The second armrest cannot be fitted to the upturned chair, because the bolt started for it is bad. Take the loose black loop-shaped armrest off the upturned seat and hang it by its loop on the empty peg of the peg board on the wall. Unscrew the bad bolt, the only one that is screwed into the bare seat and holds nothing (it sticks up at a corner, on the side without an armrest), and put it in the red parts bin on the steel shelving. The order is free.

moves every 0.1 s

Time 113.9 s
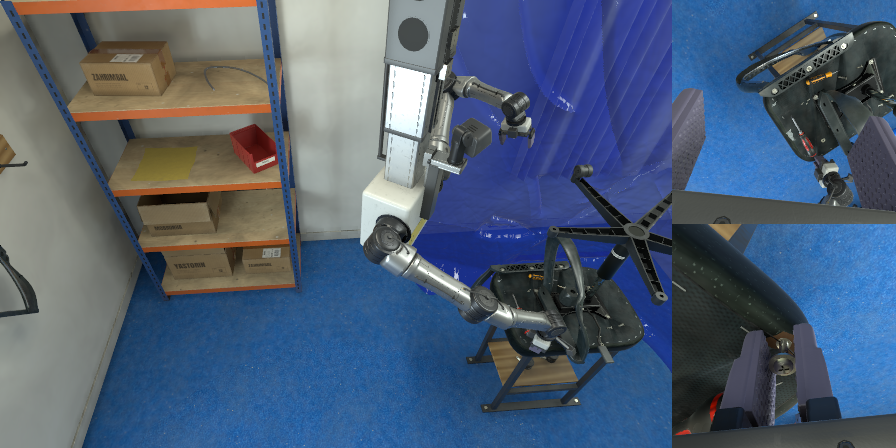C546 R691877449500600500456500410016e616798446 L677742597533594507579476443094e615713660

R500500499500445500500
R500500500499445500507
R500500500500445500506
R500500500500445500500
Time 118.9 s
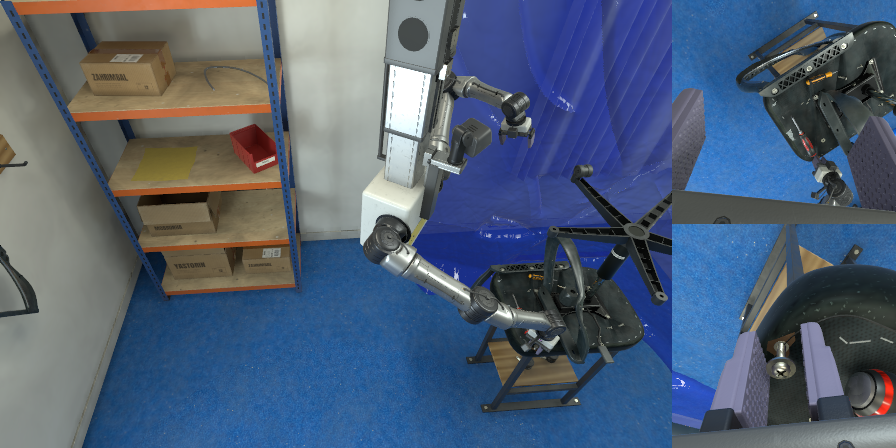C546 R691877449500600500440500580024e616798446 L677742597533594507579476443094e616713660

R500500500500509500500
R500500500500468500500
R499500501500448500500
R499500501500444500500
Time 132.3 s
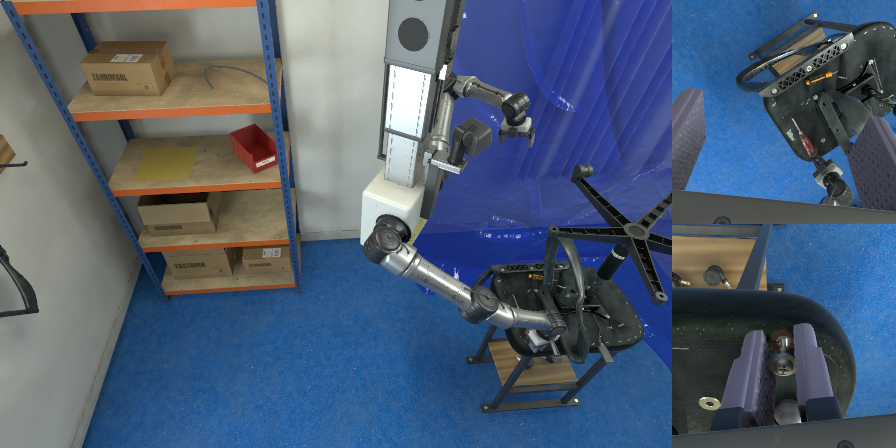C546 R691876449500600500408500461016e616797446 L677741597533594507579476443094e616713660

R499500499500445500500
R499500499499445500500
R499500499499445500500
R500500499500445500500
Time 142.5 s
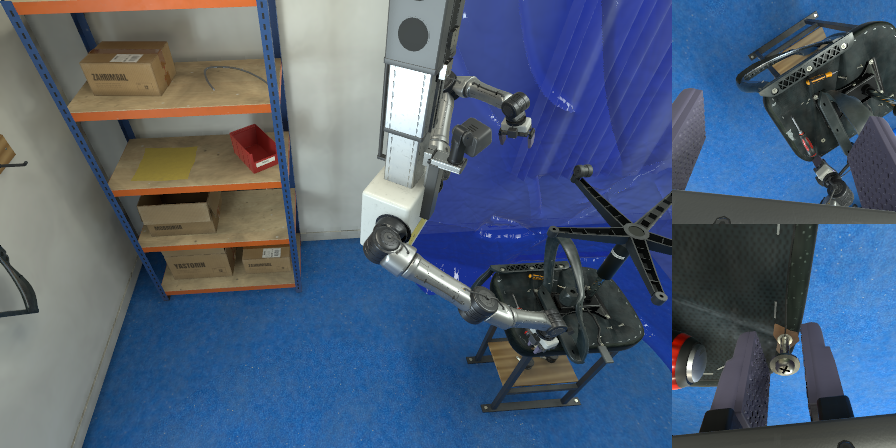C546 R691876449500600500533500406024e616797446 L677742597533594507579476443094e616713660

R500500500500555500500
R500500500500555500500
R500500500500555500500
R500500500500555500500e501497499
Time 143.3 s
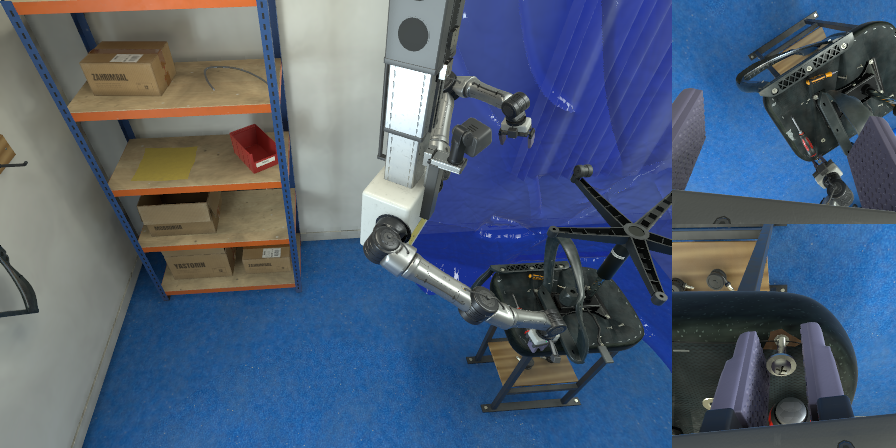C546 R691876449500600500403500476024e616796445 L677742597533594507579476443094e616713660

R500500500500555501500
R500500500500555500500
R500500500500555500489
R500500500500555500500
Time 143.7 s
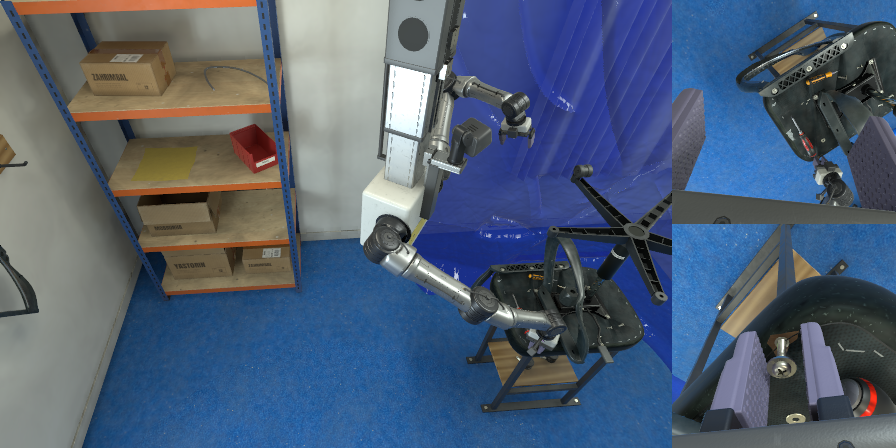C546 R691876449500600500417500556024e616797445 L677742597533594507579476443094e616713660

R500500500500547500500
R500500500500508500500
R499500501500467500500
R499500501500449500500
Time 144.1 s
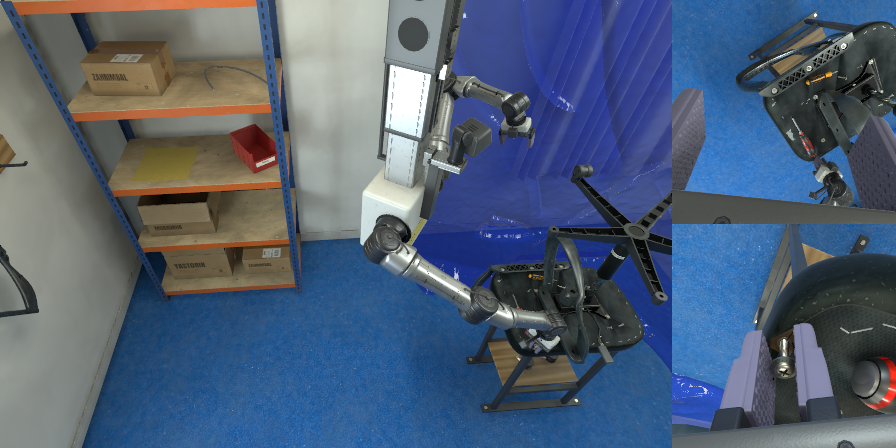C546 R691876449500600500434500575016e616797445 L677742597533594507579476443094e616713660

R499500501500445500496
R499500501500444500500
R499500501500444500500
R498500501500444501500
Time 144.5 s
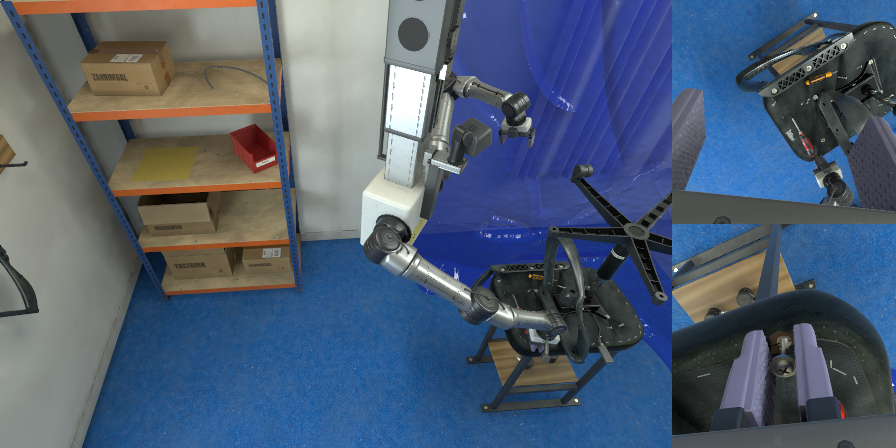C546 R691876449500600500400500502016e616797445 L677741597533594507579476443094e616713660

R498500500500445501500
R499501500500445500500
R499501499500445500500
R499500499500445500500
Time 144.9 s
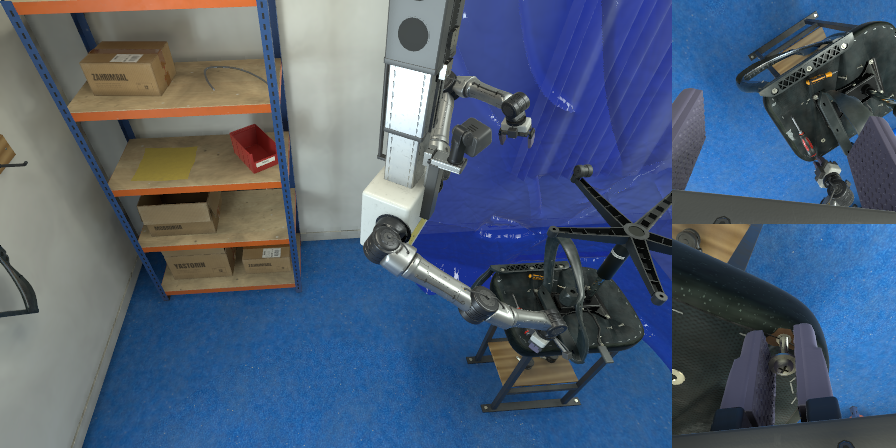C546 R691876449500600500431500427016e616796445 L677742597533594507579476443094e616713660

R499500499500445500500
R499500499500445500500
R500500500500445500507
R500500500500445500506
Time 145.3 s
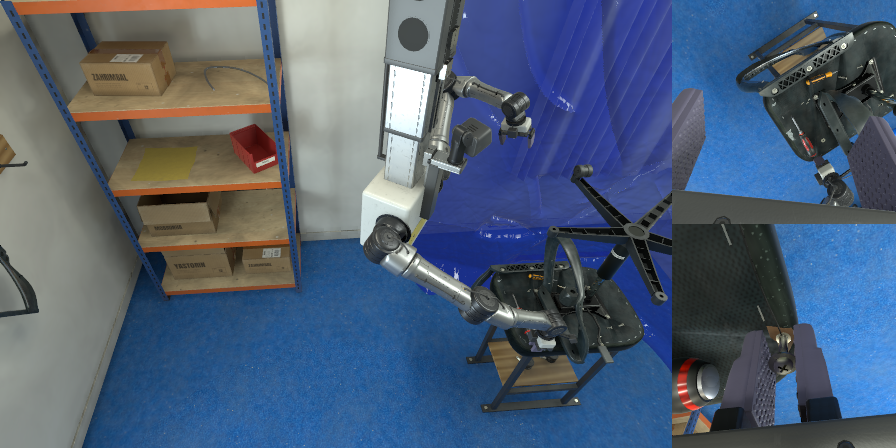C546 R691876449500600500498500400016e616796445 L677742597533594507579476443094e616713660

R500500500500445500500
R500500501500445500500
R500500501500445500500
R500500501500444500500
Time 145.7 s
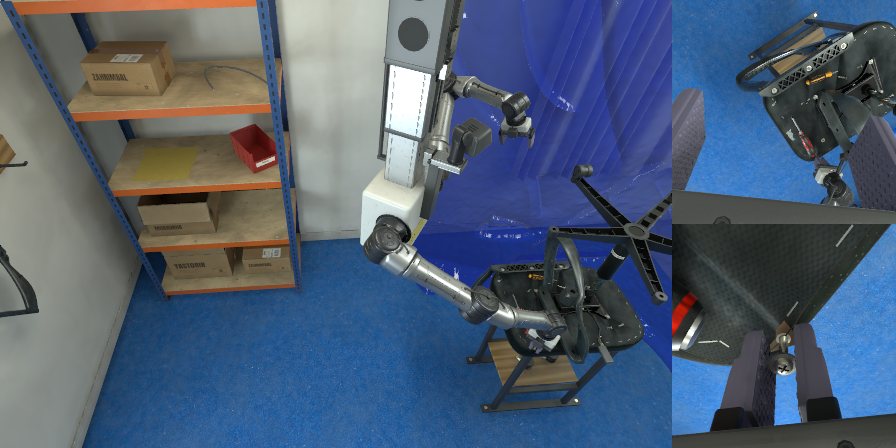C546 R691876449500600500572500431016e616796445 L677742597533594507579476443094e616713660

R499500501500445500500
R499500501500445500500
R499501501500445501500
R498501500500446501500
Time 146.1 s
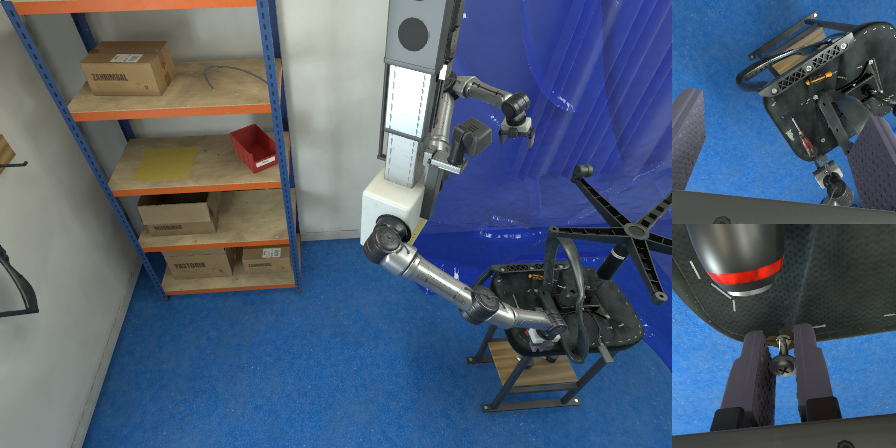C546 R691876449500600500598500518016e616796445 L677741597533594507579476443094e616713660

R499501500500445500500
R499500500500445500500
R499500500500445500510
R499500499500445500508
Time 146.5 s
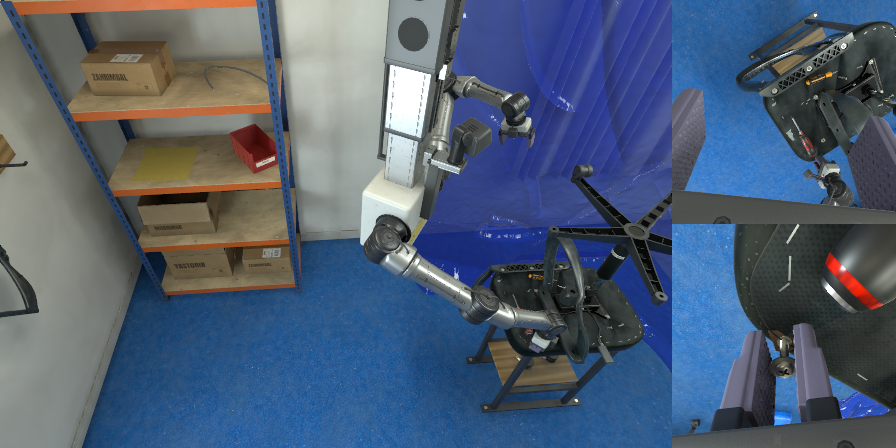C546 R691876449500600500554500584016e616796445 L677742597533594507579476443094e616713660

R500500499500449500500
R500500500500468500500
hold
hold
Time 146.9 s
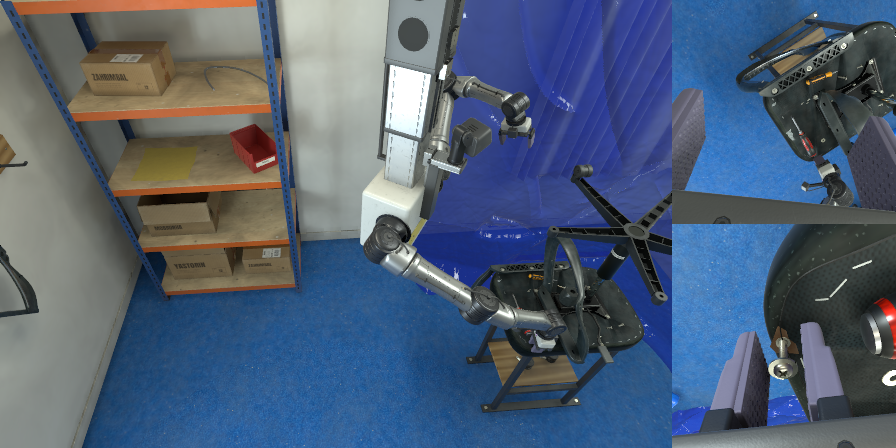C546 R691876449500600501507499600024e616796444 L677742597533594507579476443094e616713660

R500500499499500500500
hold
hold
R500500500501523500500
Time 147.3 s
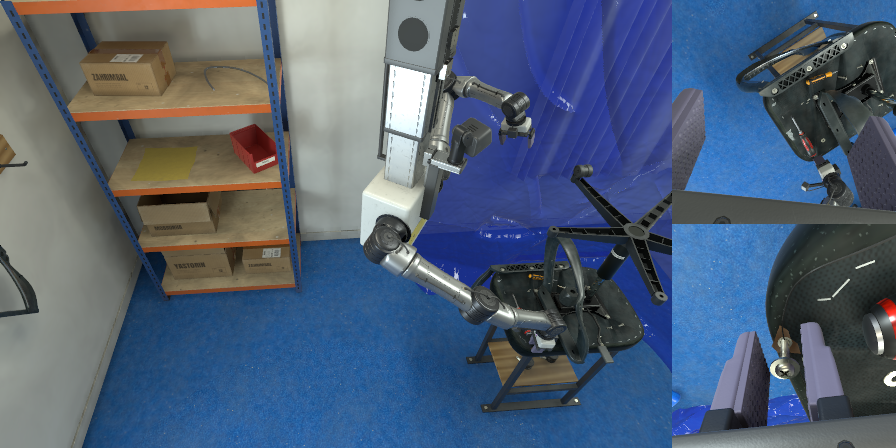C546 R691876449500600500507500600024e616796445 L677742597533594507579476443094e616713660

R500500500501546500500
R500500500500554500500
R500500500500555500500
R500500500500555500500
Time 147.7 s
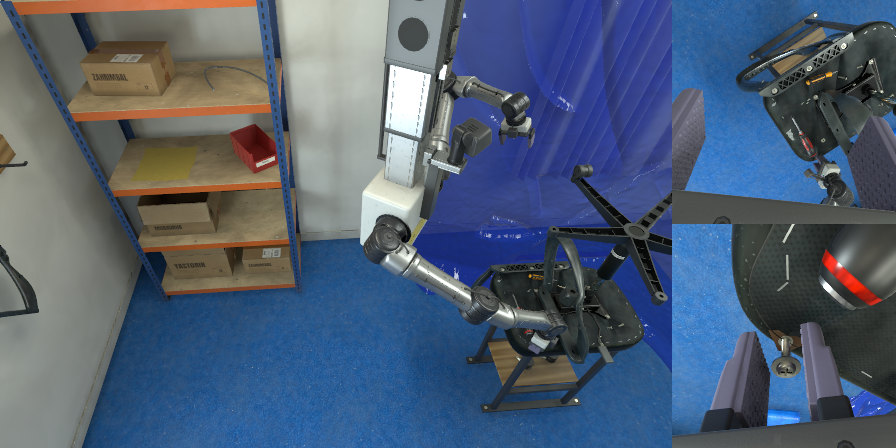C546 R691876449500600500566500575024e616796445 L677742597533594507579476443094e616713660

R500500500500555500500
R500500501500555500500
R500500500500555500500
R500500500500555500500
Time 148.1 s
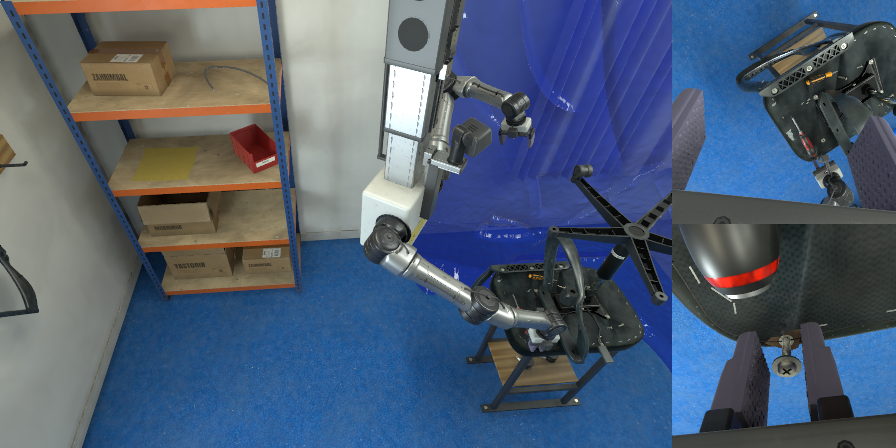C546 R691876449500600500600500492024e616796445 L677742597533594507579476443094e616713660

R500500500500555500500
R500500500500555500500
R500500500500555500500
R500500500500555500500
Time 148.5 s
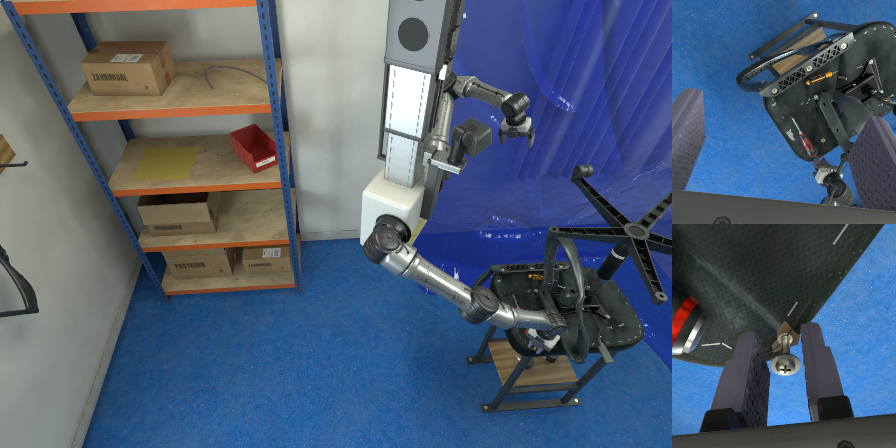C546 R691876449500600500561500421024e616796445 L677742597533594507579476443094e616713660

R500500500500555500500
R500500500500555500500
R500500500500555500500
R500500500500555500500
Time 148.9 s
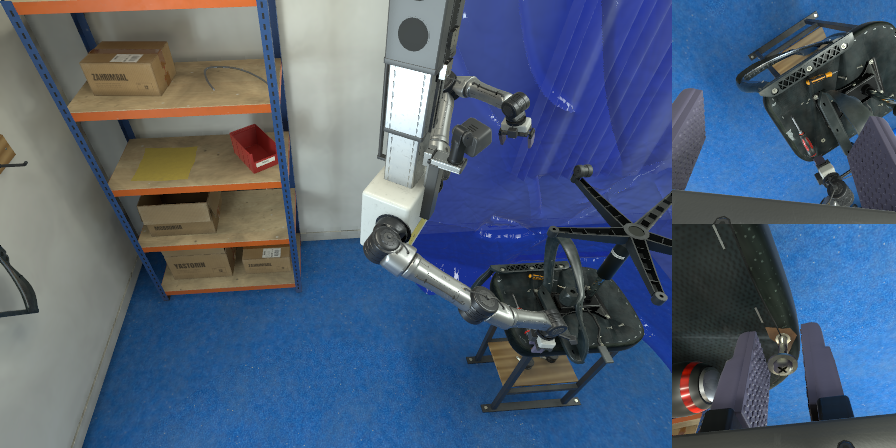C546 R691876449500600500482500402024e616797445 L677742597533594507579476443094e616713660

R500500500500555500500
R500500500500554500500
R500500500500554500500
R500500500500555500500
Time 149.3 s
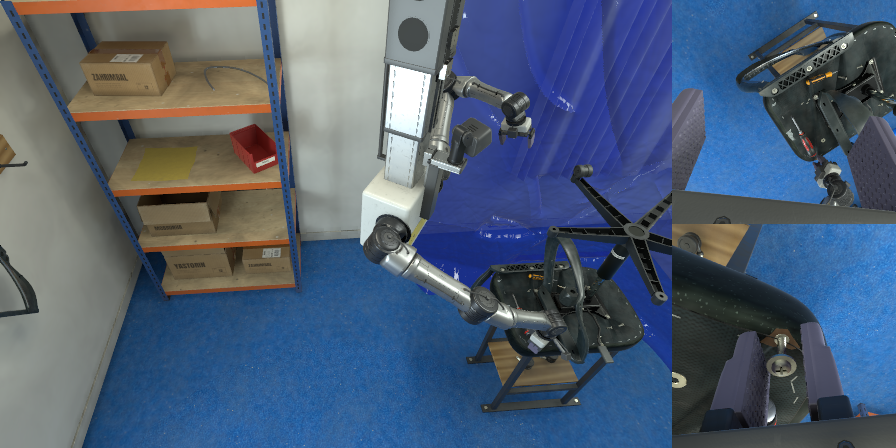C546 R691876449500600500422500438024e616797445 L677742597533594507579476443094e616713660

R500500500500555500500
R500500500500555500500
R500500500500555500500
R500500500500555500500
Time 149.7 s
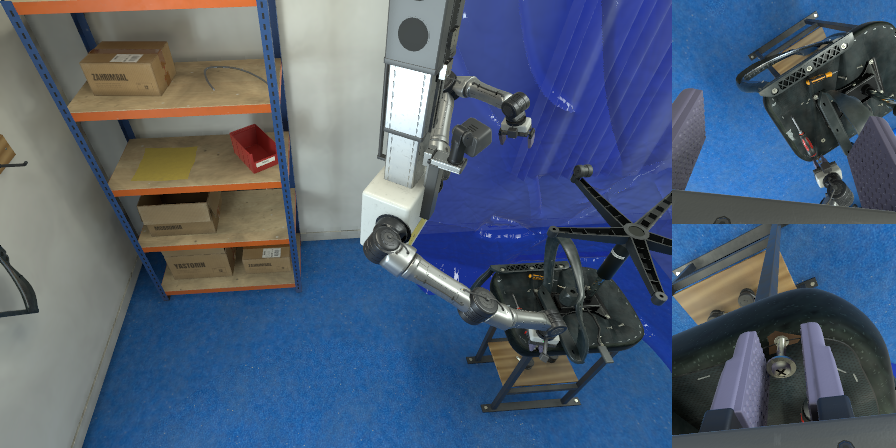C546 R691876449500600500404500526024e616797445 L677742597533594507579476443094e616713660

R500500500500555500489
R500500500500555501500
R500500500500547501500
R500500500500509500500
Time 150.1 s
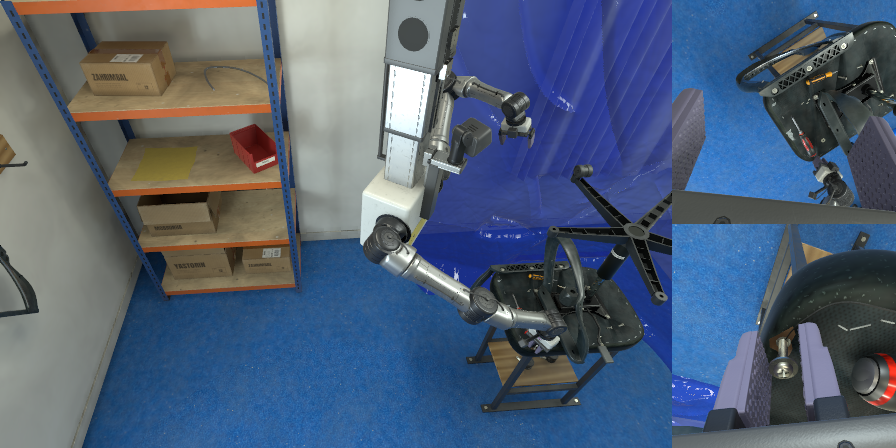C546 R691876449500600500445500583022e616798445 L677742597533594507579476443094e616713660

R500500500500468500500
R499500501500448500500
R499500501500444500500
R499500501500445500496
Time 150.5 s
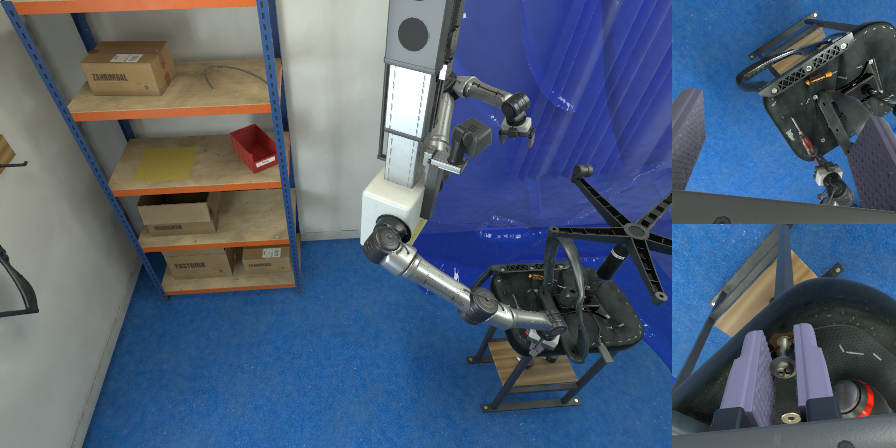C546 R691876449500600500414500551016e616797445 L677742597533594507579476443094e616713660

R499500501500445500500
R499500501500444500500
R499500501500444500500
R499500500500445500507
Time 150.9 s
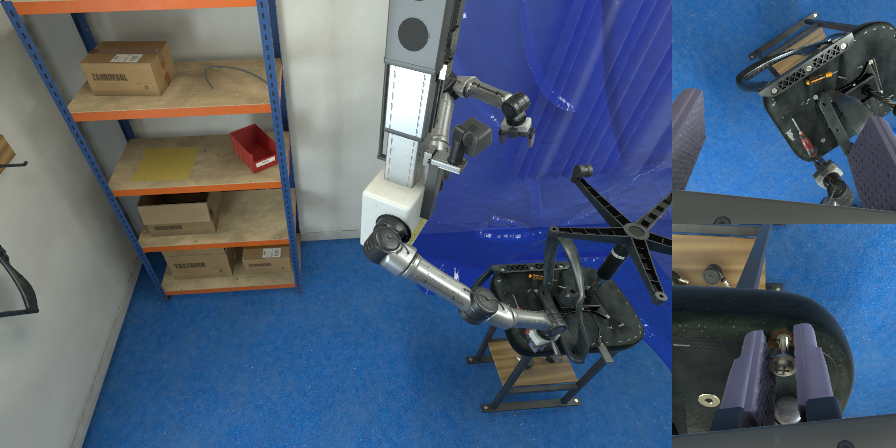C546 R691876449500600500405500470016e616797445 L677741597533594507579476443094e616713660

R499500500500445500506
R499500499500445500500
R500500499500445500500
R500500499500445500500
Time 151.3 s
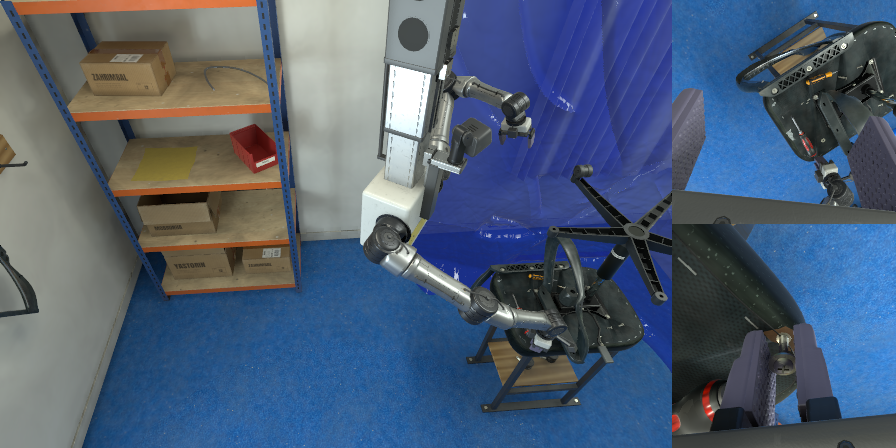C546 R691876449500600500468500405016e616797445 L677742597533594507579476443094e616713660

R500500500500445500500
R500500500500445500500
R500500500500445500500
R500500501500445500500
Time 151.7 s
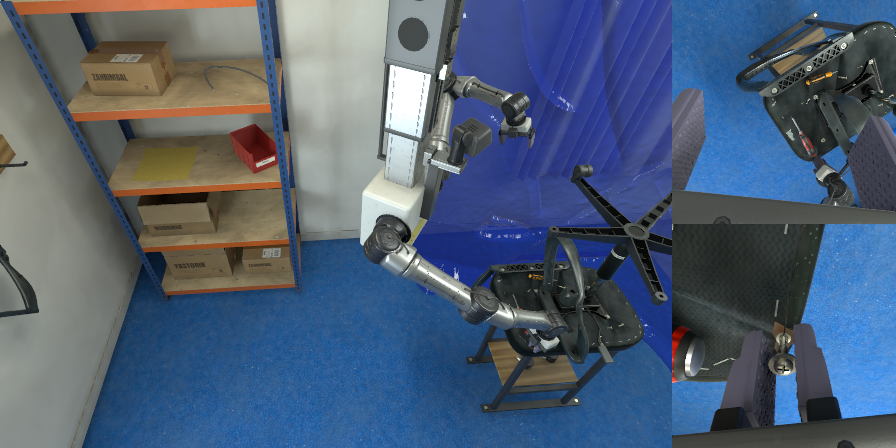C546 R691876449500600500548500412016e616796445 L677742597533594507579476443094e616713660

R500500501500445500500
R500500501500445500500
R499500501500445500500
R499500501501445500500
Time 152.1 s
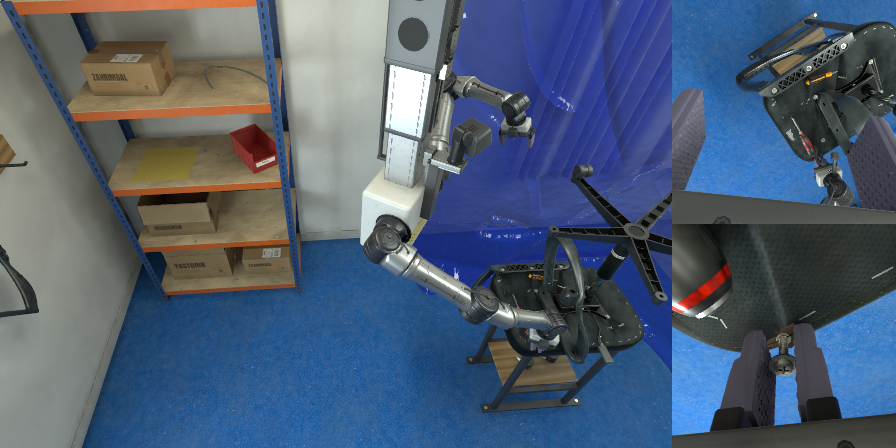C546 R691875449500600500594500467016e616796445 L677742597533594507579476443094e616713660

R499500501500445501500
R499500500500445500500
R499500500500445500500
R499500499500445500500
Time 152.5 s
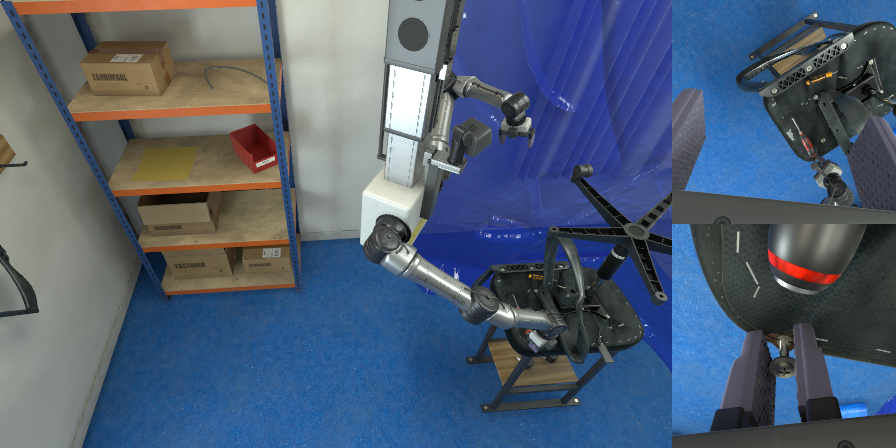C546 R691875449500600500583500556016e616796445 L677742597533594507579476443094e616713660

R499500499500445500510
R500500499500445500508
R500500499500449500500
R500501500500468500500
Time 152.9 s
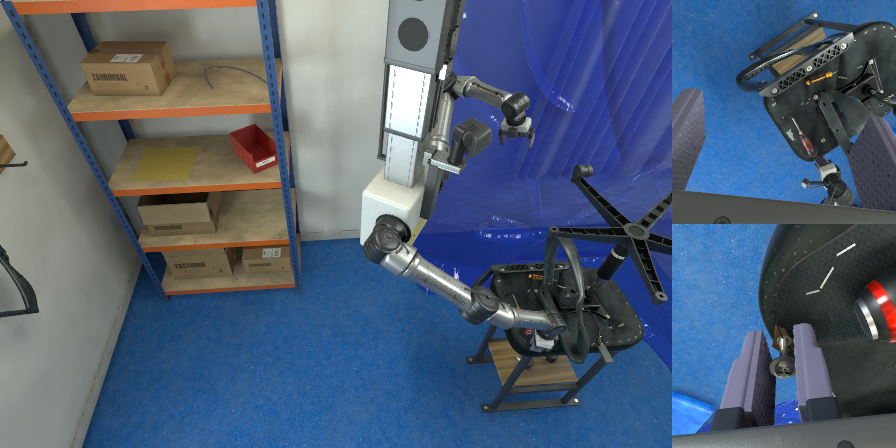C546 R691875449500600500516500599020e616796445 L677742597533594507579476443094e616713660

R500501500500488500500
hold
hold
hold
hold
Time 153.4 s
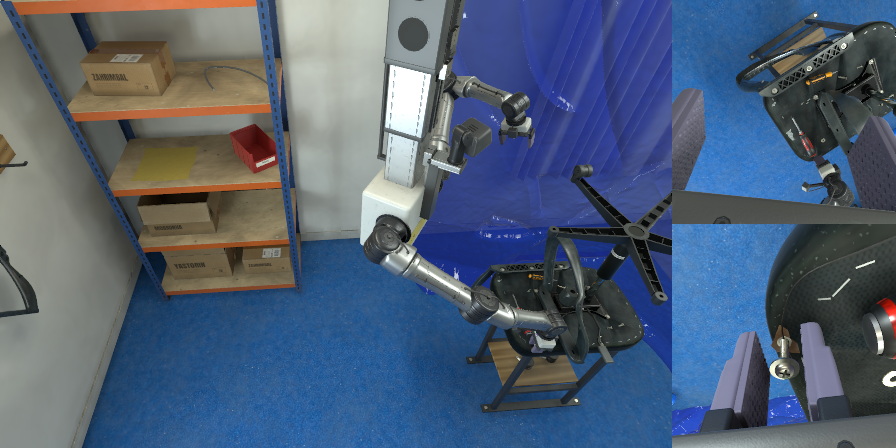C546 R691876449500600500506500600024e616796445 L677742597533594507579476443094e616713660

R500500500500524500500
R500500500500547500500
R500500500500554500500
R500500500500555500500
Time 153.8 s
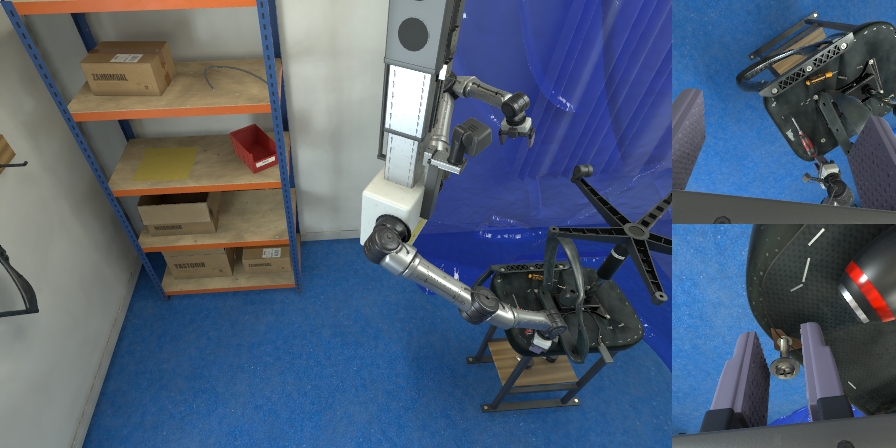C546 R691876449500600500557500582024e616796445 L677742597533594507579476443094e616713660

R500500500500555500500
R500500500500555500500
R500500500500555500500
R499500500500555500500
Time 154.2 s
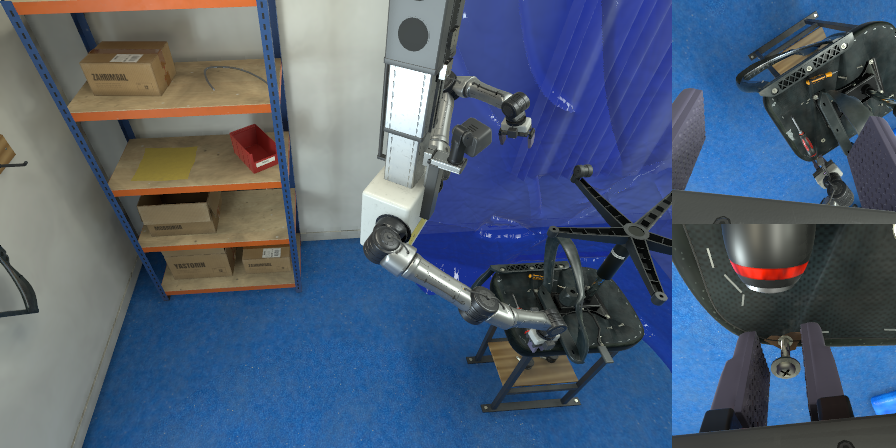C546 R691876449500600500599500513024e616796445 L677742597533594507579476443094e616713660

R499500500500555500500
R500499499500555500500
R500499500500555500500
R500500500500555500500
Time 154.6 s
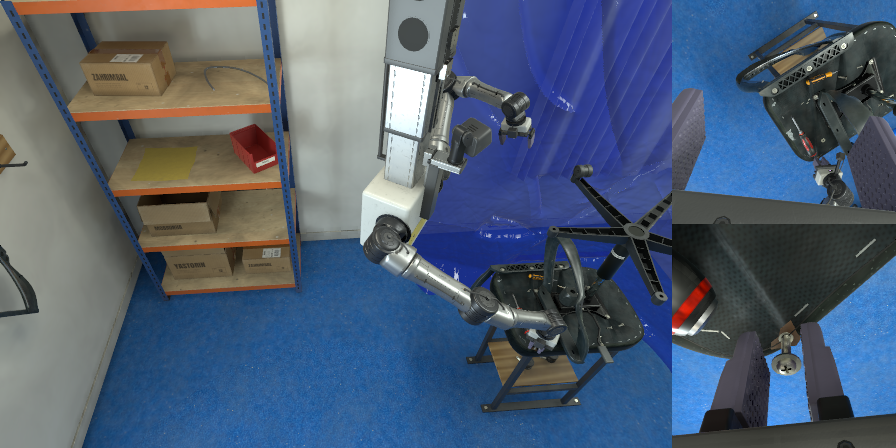C546 R691875449500600500576500435024e616796444 L677742597533594507579476443094e616713660

R500500500500556500500
R500500500500555500500
R501500500500555500500
R500500500500555500500
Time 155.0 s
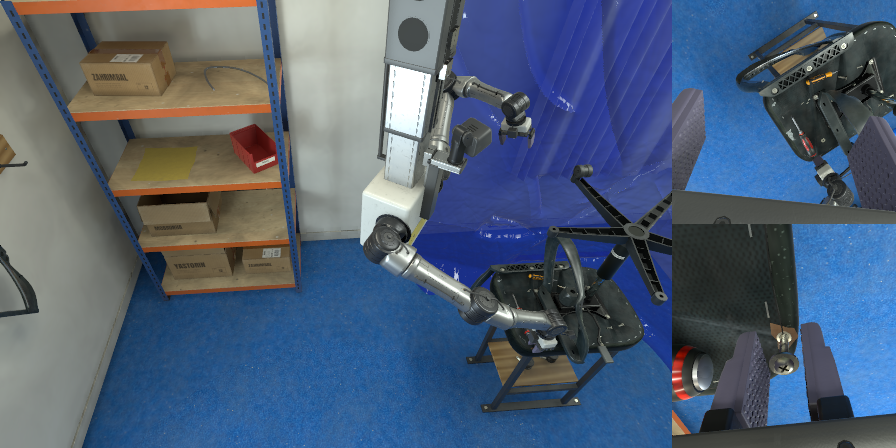C546 R691875449500600500503500400024e616797445 L677742597533594507579476443094e616713660

R500500500500555500500e501497499
R500500500500555500500
R501499500500555500500
R500500500500555500500
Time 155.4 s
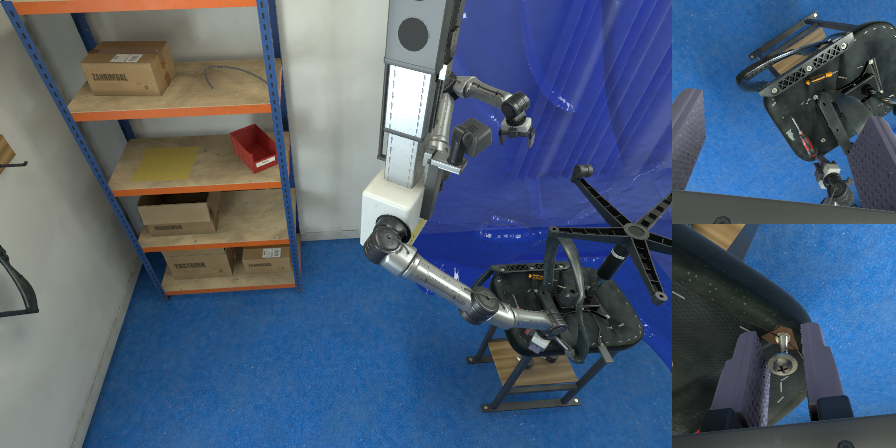C546 R691875449500600500428500431024e616796445 L677742597533594507579476443094e616713660

R499501500500555500500
R499501500500555500500
R500500500500555500500
R500500500500555500500
